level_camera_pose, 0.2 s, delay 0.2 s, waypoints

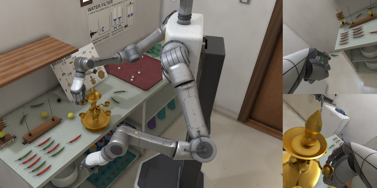R -344 1018 1283, 9 100 0, -33 3 -94, 29, tips 15 28 134, 26 74 135, 6 73 135, -11 47 60. L -177 986 733, 0 100 0, 100 0 -3, 0, tips 27 -85 102, 31 -119 131, 6 -43 70, -11 -41 64. Base. Camera 1189, 1 60 80, 100 -2 0
R414755571509600500467503406029t500500500i500500500m500500500r500500500 L456746433500600500600500497000t500500500i500500500m500500500r500500500 B500500500

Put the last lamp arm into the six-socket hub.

R414756571506600505465506406014t498526492i498486496m501489497 L456747433500600500600500497000t500501501i500501500m500501499r500500501
